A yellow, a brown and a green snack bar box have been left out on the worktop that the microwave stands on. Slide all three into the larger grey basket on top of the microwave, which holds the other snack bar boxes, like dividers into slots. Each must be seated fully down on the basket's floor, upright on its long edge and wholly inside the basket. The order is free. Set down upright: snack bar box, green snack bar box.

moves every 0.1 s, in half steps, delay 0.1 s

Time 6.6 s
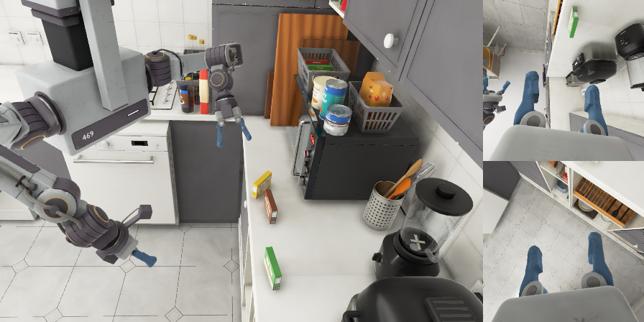C537 R447664372535587534574497433072e383578365 L502641451523575438597476507072e496607542

B502494432
B502495438
B502495445
B502496453
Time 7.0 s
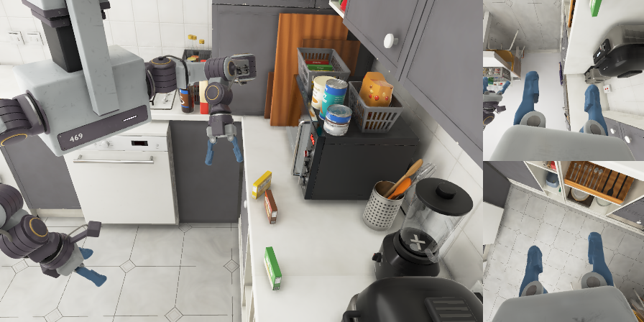C537 R425664362541587527559497420072e360578368 L495641428511575435596476488072e507607518

B501497461
B501498471
B501498480
B501499490
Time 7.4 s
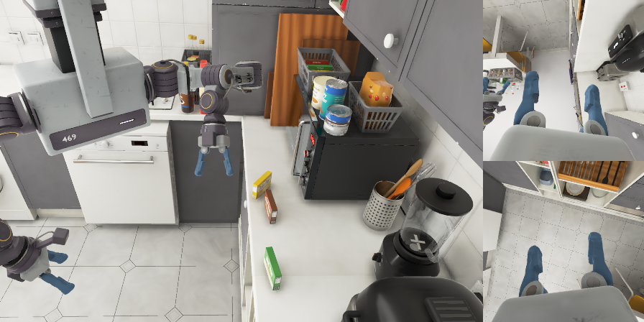C537 R413664358543587522550497414072e348578372 L489641417504575434594476477072e512607503

hold
hold
hold
hold
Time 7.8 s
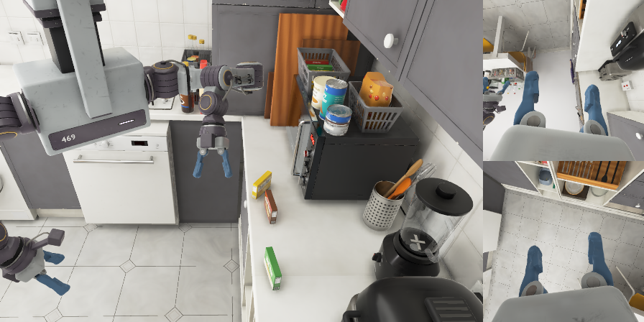C537 R412664357543587522550497413072e346578372 L489641416503575434594475476072e512607500

hold
L496504498500502500500
L489510493502508500500
L479522486504518500500e501498488
L468534481506528498500e500500478
L458548475508536497500e502498472
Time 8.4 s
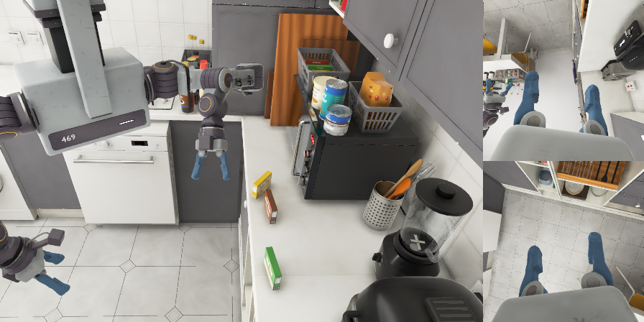C537 R412664357543587522550497413072e346578372 L487642414500576435593476472072e512608499

L450562474508544495500e499500462
L446574472508550495500e501502460
L446586474507556491500e498498452
L448598478505562490500e496496448
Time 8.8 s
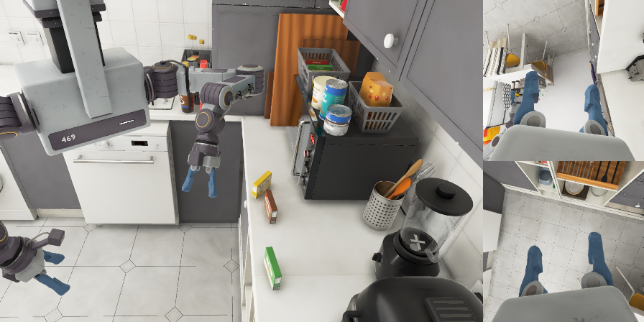C537 R412664357543588522550497413072e346578372 L479653410486579440582476449072e512608493

L457610485501566484500e496496450
L471620494498568480500e492496447
L490626505496568474500e489492445
L513630517491570467500e488494449
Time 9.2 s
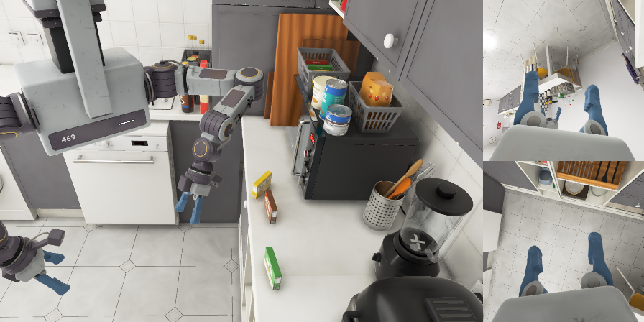C537 R412664357543588522550497413072e346578372 L471671406472582450554471421072e512607483

L538628527489572459500e486488449
L565622537488574453500e484486451
L592608545488574447500e482478453
L616588549485578443500e480480453
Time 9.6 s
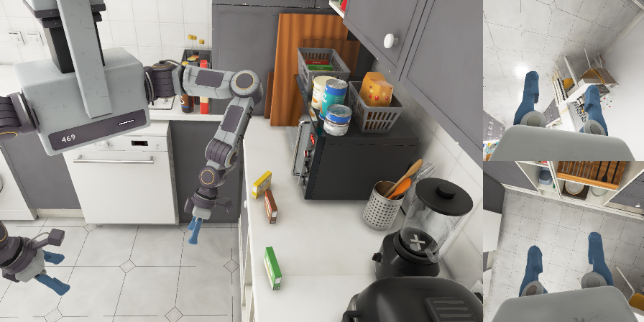C537 R412664357543588522550497413072e346578372 L475694410471587459509460409072e509606473

L633566551487580439500e478474456
L642542549489580439500e479476460
L644518544491578439500e479476466
L642498541493576440500e479476470
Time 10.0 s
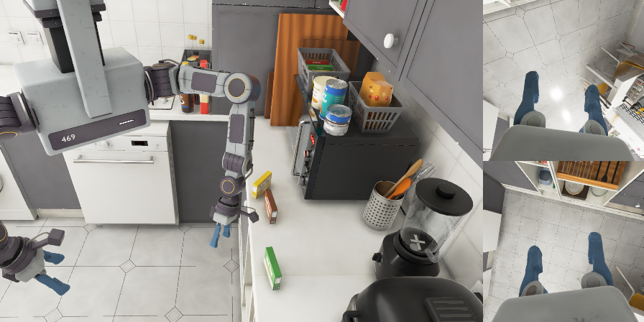C537 R412664357543587522550497413072e346578372 L497707419484592463452460422072e506602466

L631480533495572444500e480476472
L617468527498566450500e480478474
L598464518501558458500e482480479
L577464514501548466500e487484485
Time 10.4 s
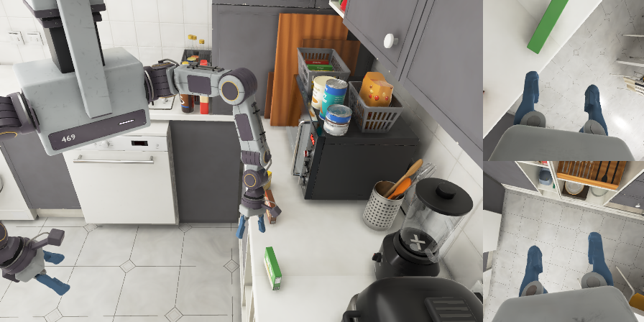C537 R412664357543587522550497413072e346578372 L520705425499593464413482454072e503598461

L557470509502536474500e491488491
L539478505501524482500e491492491
L520490502501512490500e494494495
L508496501e498500496
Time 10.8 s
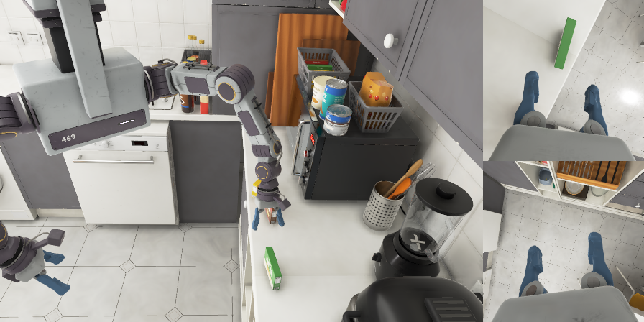C537 R412664357543587522550497413072e346578372 L531700428507593464403498478072e501595459

hold
hold
hold
L501518488500500500486
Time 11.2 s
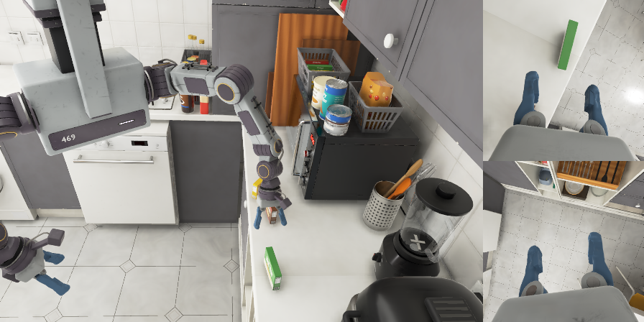C537 R412664357543587522550497413072e346578372 L532699428508593464402500479072e500595458

L504538478
L505556467
L507562465
L505556467500500500500
